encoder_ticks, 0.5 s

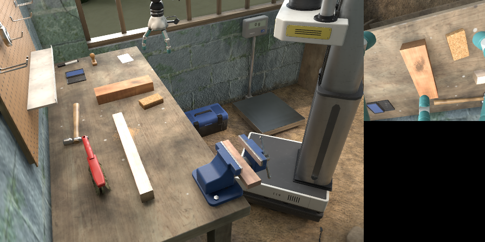R joints -26 113 126 1 -88 -66, 668 305 1126, 3 3 -100, -3 100 3, 134, tips 0 -75 147, 65 38 147, -65 38 147. Torso joints 892. Camera -3 1488 1688, 35 -71 -61, -92 -40 -7
1752,113,126,2057,1051,1300,134,0,-75,147,65,38,147,-65,38,147,892

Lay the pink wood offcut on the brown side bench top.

1647,89,101,2106,1167,1295,101,0,-61,147,48,28,147,-48,28,147,891
